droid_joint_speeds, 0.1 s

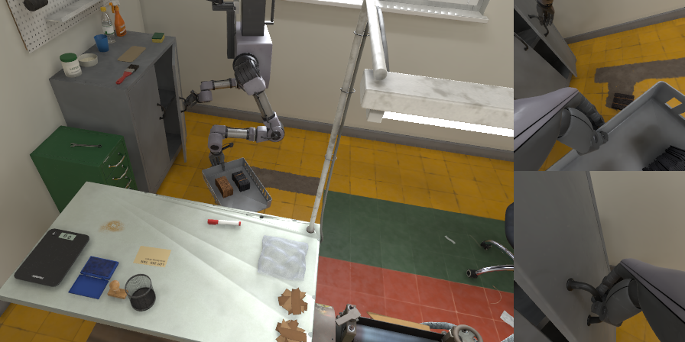R joints -21 17 108 142 58 -46, 399 -382 569, 74 -5 -67, -6 -100 0, 1, tips 15 40 123, 21 53 125, 5 59 124, -11 50 122, -29 51 110. L joints -31 8 125 25 -95 -66, 167 271 552, -24 31 -92, -22 91 36, 0, tips 15 -39 123, 21 -53 125, 5 -54 125, -11 -50 121, -28 -49 109. Torso joints 283. Base. Camera 198 1731 1890, -11 -72 -68, -99 11 5

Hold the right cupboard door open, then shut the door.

[-0.52, 0.54, 0.21, 0.25, -0.41, 0.20, 1.00, 0.000, 0.000, 0.000, 0.000, 0.000, 0.000, 0.000, 0.000, 0.000, 0.000, 0.000, 0.000, 0.000, 0.000, 0.000, -0.22, -0.18, 0.06, -0.22, -0.07, -0.82, 1.00, 0.000, 0.000, 0.000, 0.000, 0.000, 0.000, 0.000, 0.000, 0.000, 0.000, 0.000, 0.000, 0.000, 0.000, 0.000, 0.000, 0.000, 0.000, 0.00]
